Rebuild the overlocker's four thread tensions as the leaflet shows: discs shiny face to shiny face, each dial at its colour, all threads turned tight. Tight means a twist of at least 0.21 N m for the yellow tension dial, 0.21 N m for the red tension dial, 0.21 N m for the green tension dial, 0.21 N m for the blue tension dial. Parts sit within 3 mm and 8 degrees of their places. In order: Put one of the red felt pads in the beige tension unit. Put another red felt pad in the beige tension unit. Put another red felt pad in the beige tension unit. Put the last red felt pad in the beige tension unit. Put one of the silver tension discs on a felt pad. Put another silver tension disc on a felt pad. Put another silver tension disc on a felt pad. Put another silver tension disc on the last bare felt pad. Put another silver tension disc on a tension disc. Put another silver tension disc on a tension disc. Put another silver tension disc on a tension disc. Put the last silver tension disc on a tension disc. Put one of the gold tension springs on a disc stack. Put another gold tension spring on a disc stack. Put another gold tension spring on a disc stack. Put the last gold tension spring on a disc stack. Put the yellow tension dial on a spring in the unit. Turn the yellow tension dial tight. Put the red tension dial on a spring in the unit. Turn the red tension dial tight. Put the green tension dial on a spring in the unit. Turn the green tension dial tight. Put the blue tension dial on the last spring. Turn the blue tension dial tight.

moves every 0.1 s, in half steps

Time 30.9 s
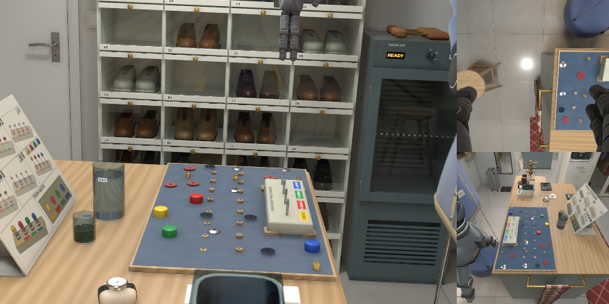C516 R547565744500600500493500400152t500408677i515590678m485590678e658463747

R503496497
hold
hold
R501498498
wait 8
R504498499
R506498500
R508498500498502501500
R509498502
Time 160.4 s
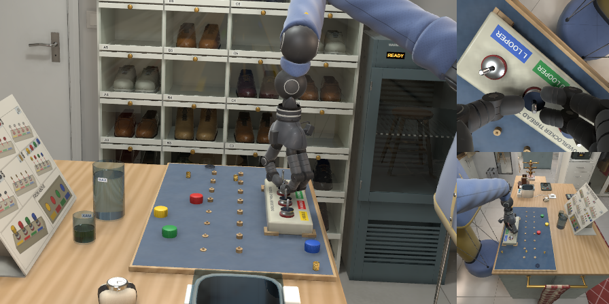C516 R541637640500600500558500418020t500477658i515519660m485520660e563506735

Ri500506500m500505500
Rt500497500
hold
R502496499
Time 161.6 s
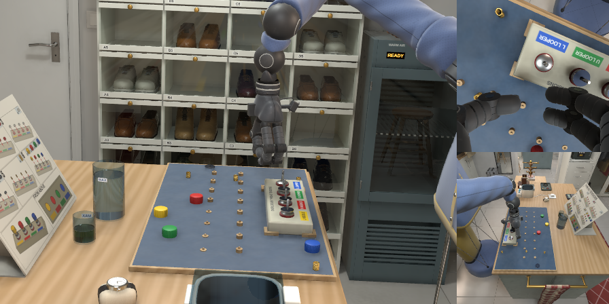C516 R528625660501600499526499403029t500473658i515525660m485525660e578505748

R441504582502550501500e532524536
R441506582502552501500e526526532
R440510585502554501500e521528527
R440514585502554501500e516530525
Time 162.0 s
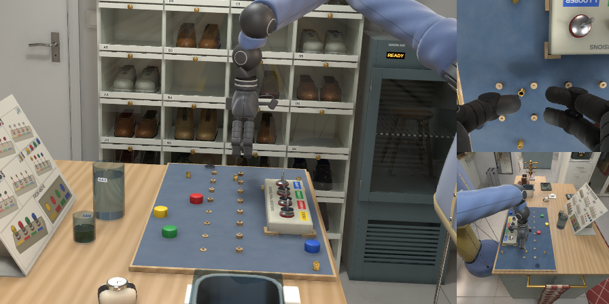C516 R514628679501600499486499401029t500473658i515525660m485525660e584510754

R442516584502552501500e513530523
R441518582502550501500e507528517
R441522581502546501500e502526512
R442528578502540501500e497528509
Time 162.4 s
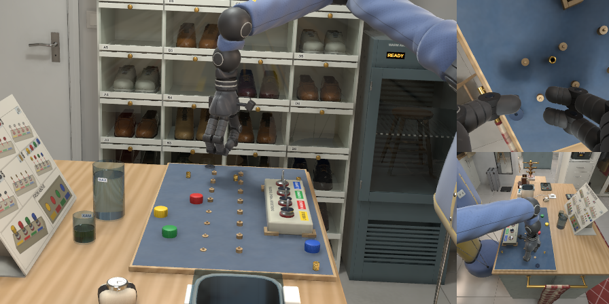C516 R502633698501600499452500412029t500473658i515525660m485525660e586515758

R450534571503528503500e493528506
R459536558503516503500e490526503
R473532535503508503500
R488524514
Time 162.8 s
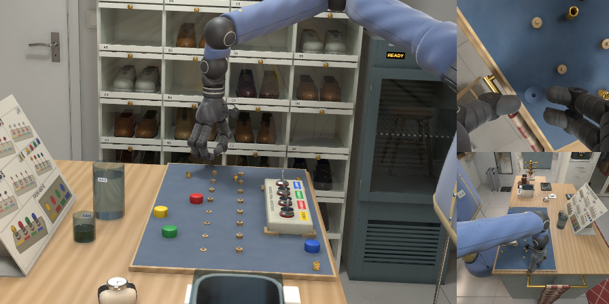C516 R494640709501600500442500418029t500473658i515525660m485525660e584520759

R499512502
hold
hold
R499496498500500500500
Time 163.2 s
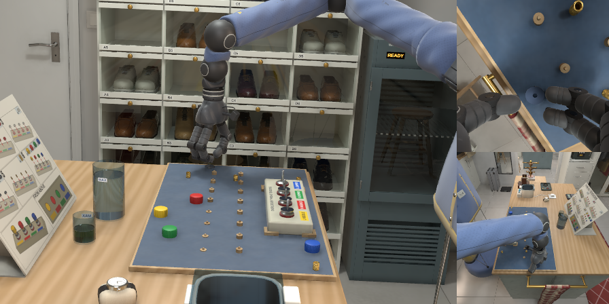C516 R494641710500600500442500418029t500473658i515525660m485525660e584521759

hold
R501502496
R501512496
R501518498
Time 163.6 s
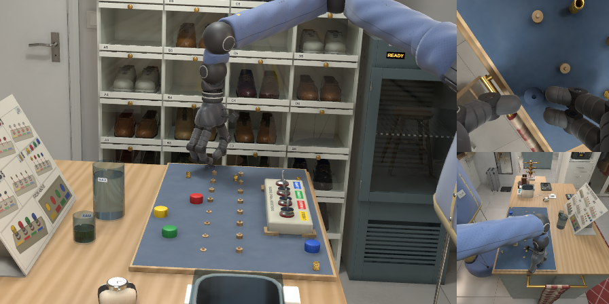C516 R493644710500600500442500418029t500473658i515525660m485525660e583522759

R501522498
R501520498
R501514498
R501504498
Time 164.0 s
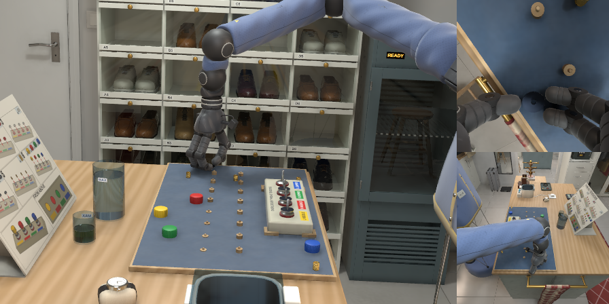C516 R493648709500600500442500418028t500473658i515524660m485524659e582524759

hold
Rt500506500i500496500m500497500
Rt500507500m500496500
Ri500496500
Ri500496500m500496500
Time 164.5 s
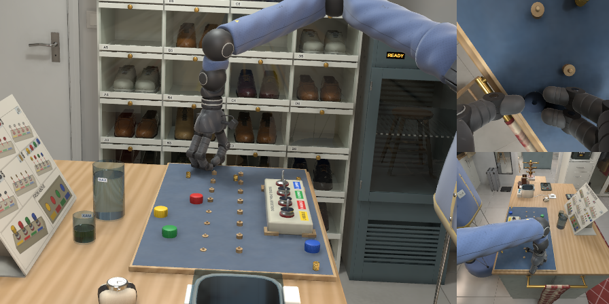C516 R493648709500600500442500418020t500479658i515521660m485521659e582524759

Rt500498500i500500501m500500501
Rt500500499i500499500m500499500
hold
Rt500503499i500498499m500498499
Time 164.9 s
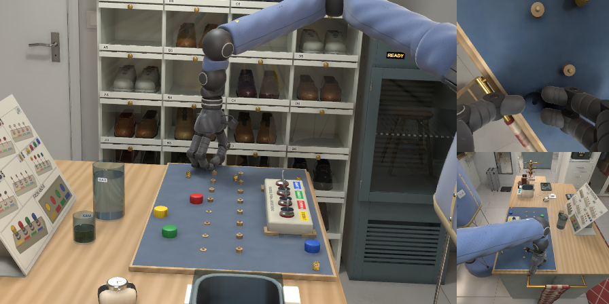C516 R493648709500600500442500418018t500479658i515520660m485520659e582524759

Ri500497499
R504498499i500498500
hold
Rm500498500
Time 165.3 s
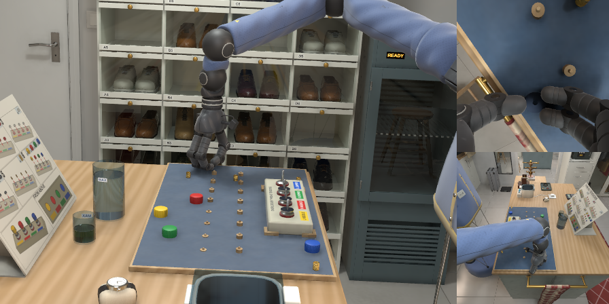C516 R493648710500600500442500418016t500480657i515519659m485520659e582524759

hold
hold
R501490498
R503478497e502492499
R511464488t500502500i500498500m500498500e509484502
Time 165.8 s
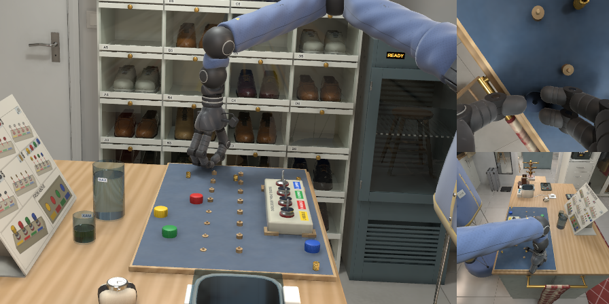C516 R494645709500600500442500418015t500481658i515519660m485519659e583523759

R522454477i500497499e511482501
R541452456t500503499m500497499e516482504
R553450440t500504498i500496498e516482504
R563456433500502500500t500503499i500498499m500498499e516484504
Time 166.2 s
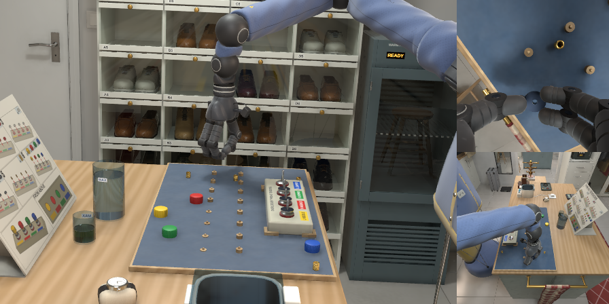C516 R503635699499600500442500418015t500481658i515518660m485518660e587518760

R567462430
R568468427499502498500
R569470425
R571474424499502498500e497484490
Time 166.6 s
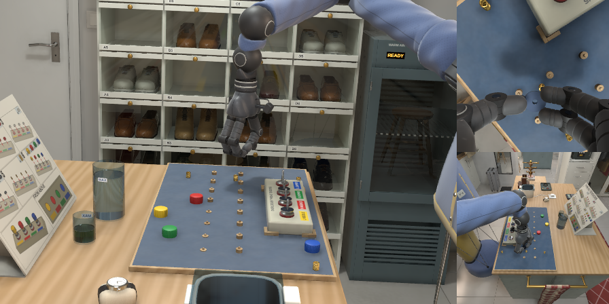C516 R517629684499600501441500419015t500481658i515518660m485518660e589515759

R569474425499502498500e497480490
R571476422e492482488
R569482425499502498500e488486487
R565486430e485488486
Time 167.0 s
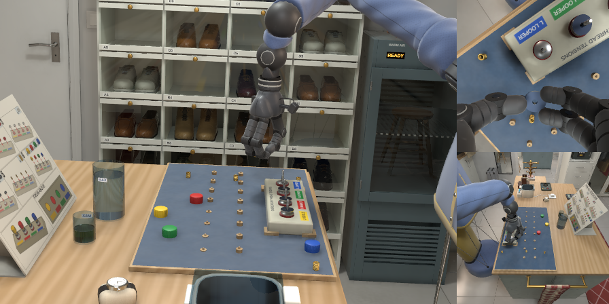C516 R532625668499600501440500420015t500481658i515518660m485518660e587510756

R555492440e486490488
R539496457e489496491
R525502474e495502497
R512502486
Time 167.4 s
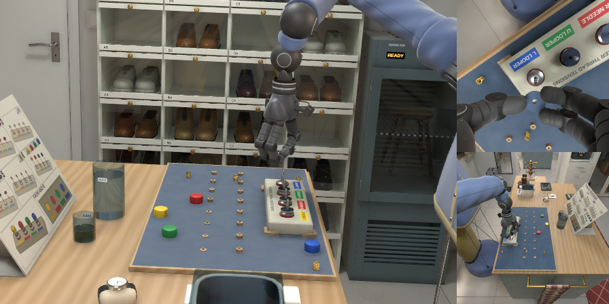C516 R539625660499600501440500420015t500481658i515518660m485518660e583507753

hold
hold
hold
R508500493
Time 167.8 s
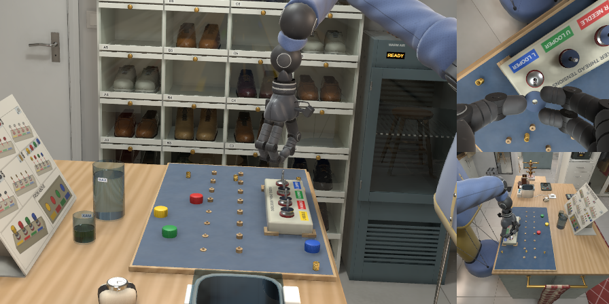C516 R539625660500600500440500420015t500481658i515518660m485518660e583507752

R515506489
R515510487
R512512490
R508512493
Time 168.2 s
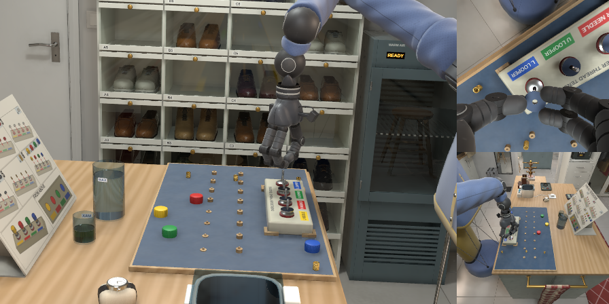C516 R542628658500600500440500420015t500481658i515518660m485518660e581508752

R505510496
R503506497
R503504497
R503504497
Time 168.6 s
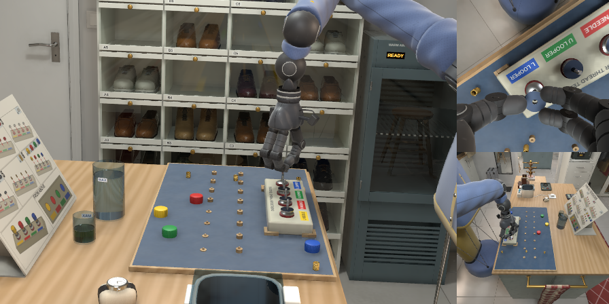C516 R542630658500600500440500420015t500481658i515518660m485518660e580509752

R501504498
R501504498
R501502498
R501500498
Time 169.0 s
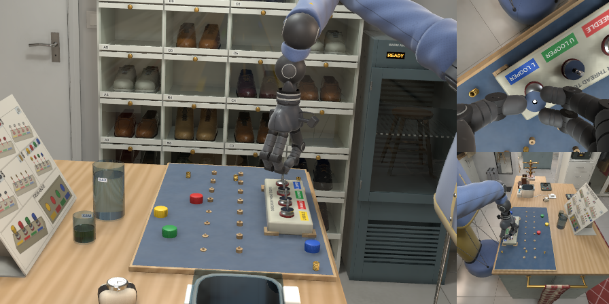C516 R542631658500600500440500420015t500481658i515518660m485518660e580510752

hold
hold
R501502498
R501508498
R501514498
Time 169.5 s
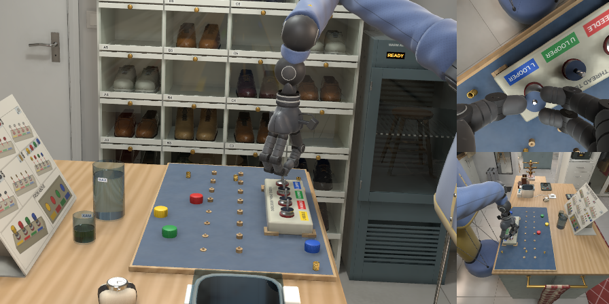C516 R542632658500600500440500420015t500481658i515518660m485518660e579511752

R501518498
R504518499e497514505
R504520499i500499500m500498500e497514505
R503520497t500501501m500499501e497514505
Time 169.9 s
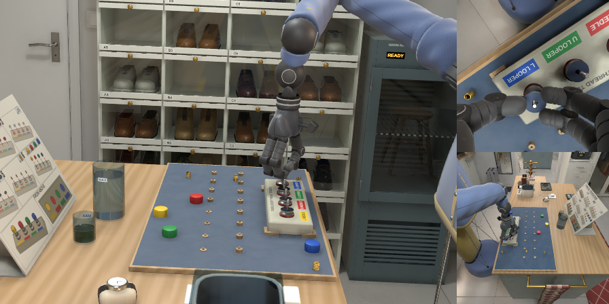C516 R542634658500600500440500420015t500481656i515518658m485519659e578512751

R503520497t500499502i500500501m500500501e497516505
R504520499t500498502i500502501m500502501e497516505
Rt500496500i500504500m500504500e499512504
R501496498t500495500i500505500m500505500
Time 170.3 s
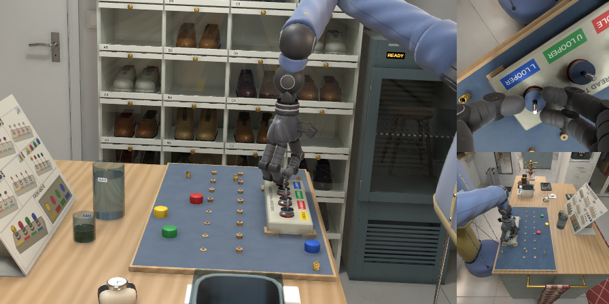C516 R542637658500600500440500420020t500478658i515521659m485521659e577513751

Rt500495500i500505500m500505500
Ri500503501
Rt500498501
R501490498t500505501i500496501m500496501
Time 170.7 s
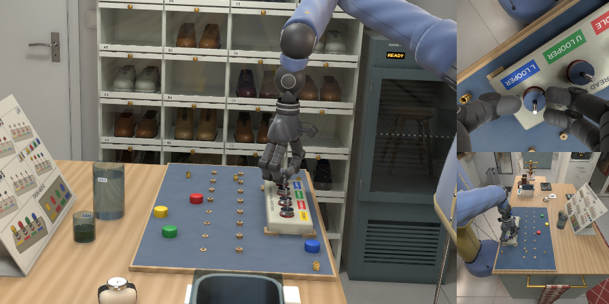C516 R542637658500600500440500420028t500474658i515524660m485525660e577513751

R501478498i500495500
R497464503500494500500i500495500m500495500
R485454513500484500500t500500499i500499499m500499499
R468462526500468500500t500501499i500498499m500498499e530488518
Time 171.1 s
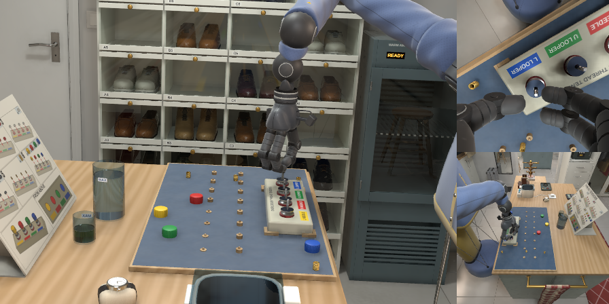C516 R539629660500600500447500415019t500479658i515520660m485520660e581511753

R449482540500448500500t500498500i500499500m500499500e524500516
R440500550500436500500t500501500i500498500m500498500e517512516
R438510552500430500500i500499501e511518515
R440514551500426500500i500499500e505518511
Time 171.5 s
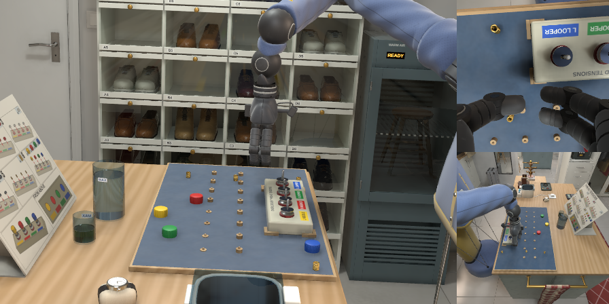C516 R526630671501600499493499400017t500479658i515518660m485519660e585511756

R442520549501426502500t500501500i500501500e500518506
R441526547501430502500i500501500e495518504
R448530543501446502500
R460532533502464501500
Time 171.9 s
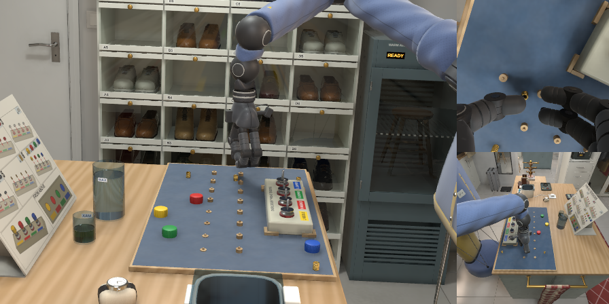C516 R514637682501600499538499407016t500480658i515519660m485518660e584515756

R477526520503482503500
R490516507
R500506500501500502500
R501500498
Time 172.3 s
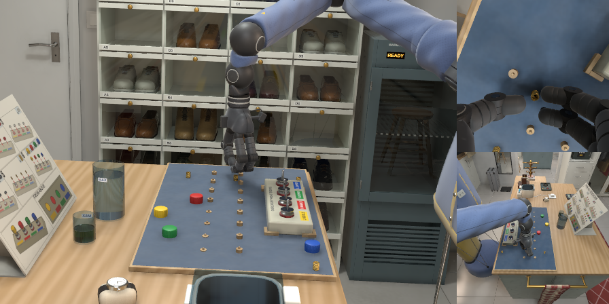C516 R512640684501600500542500409016t500480658i515519660m485518660e582517756

hold
hold
R501506498
R499516498
R499522498
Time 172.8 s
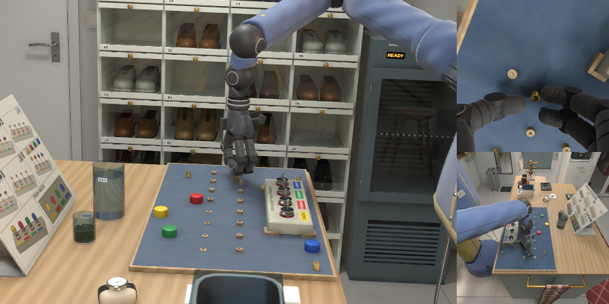C516 R512642684500600500542500409016t500480658i515519660m485518660e581518756

R501522498
R501516498e496510501
R501508498e498506501
R501502498e501504502
